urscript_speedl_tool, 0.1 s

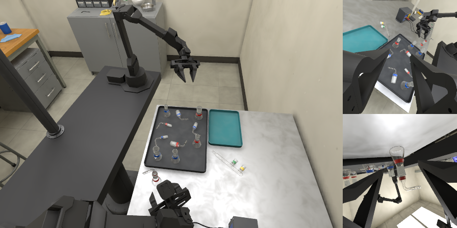R -75 755 299, -42 49 76, -87 2 -49, 66. L 56 602 771, 15 43 -89, -94 -21 -26, 39. Camera 819, -4 74 68, 100 5 0

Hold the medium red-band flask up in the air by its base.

speedl(in_tool([-0.003, -0.005, 0.015, -0.03, 0.01, -0.03]), a=5) # right
rq_move(0) # right
speedl(in_tool([0.004, -0.002, 0.001, 0.00, 0.00, 0.00]), a=5) # left
rq_move(104) # left
